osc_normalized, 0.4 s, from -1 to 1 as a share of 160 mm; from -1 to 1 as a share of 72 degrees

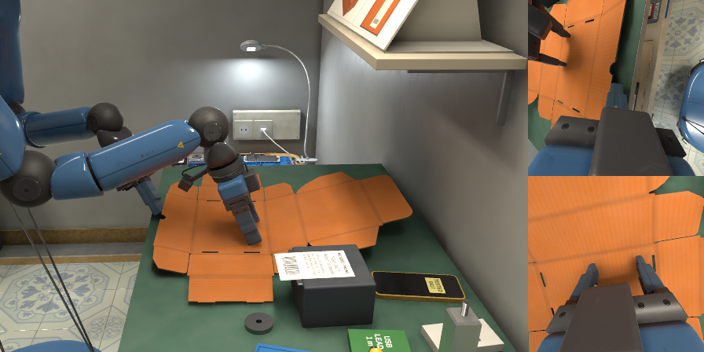R 608 -107 20, 36 0 -93, 0 -100 0, 70. L 415 -22 22, 50 -47 -72, -82 0 -57, 0. Base. Camera 562 -1061 542, 7 92 -40, 100 -7 1

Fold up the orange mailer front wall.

[0.000, 0.000, 0.000, 0.000, 0.000, 0.000, -0.49, 0.102, 0.007, 0.072, 0.002, -0.048, -0.009, 1.00, 0.000, 0.000, 0.000]
